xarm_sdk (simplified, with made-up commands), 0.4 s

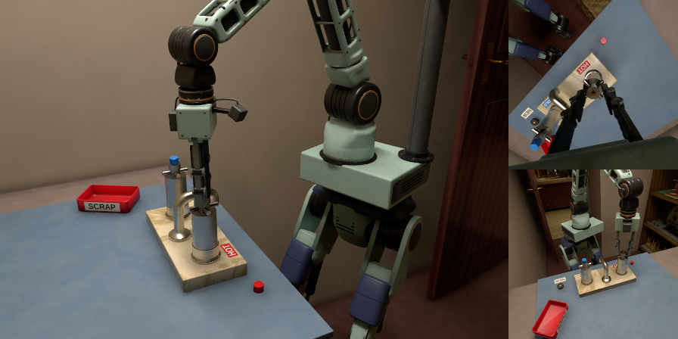R 490 -39 198, -1 1 -100, 75 67 0, 40. Base. Camera 992 601 581, -66 -65 -39, -70 71 0
arm.set_servo_cartesian([490.0, -38.8, 198.2, -179.9, -0.5, 131.8])
arm.set_gripper_position(244)
base.move(0.0, 0.0, 0.0)

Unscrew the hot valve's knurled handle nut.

arm.set_servo_cartesian([489.8, -38.8, 197.4, -179.6, 0.0, 80.2])
